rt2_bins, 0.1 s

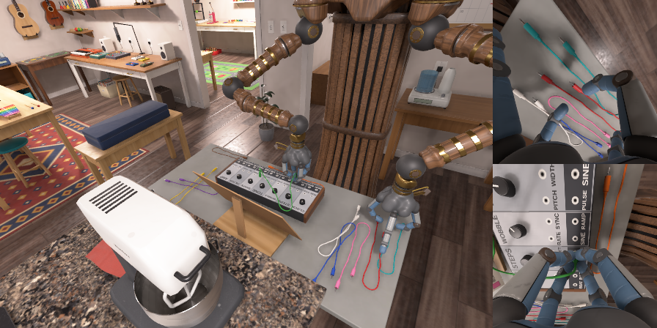R 481 -87 84, 1 0 -100, -70 71 -1, 4, tips 0 -11 177, 12 0 178, 0 13 179, -11 1 178. L 531 334 59, 0 0 -100, -5 100 0, 44, tips 0 31 163, 146 0 157, 0 -32 163, -144 0 159. Base. Camera 1343 325 879, -62 -51 -59, -58 81 -9

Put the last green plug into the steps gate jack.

0 128 128 130 128 128 128 255 128 128 128 128 128 128 128 128 128 128 128 128 128 128 128 128 128 128 198 128 128 128 128 128 128 128 128 128 128 128 128 128 128 128
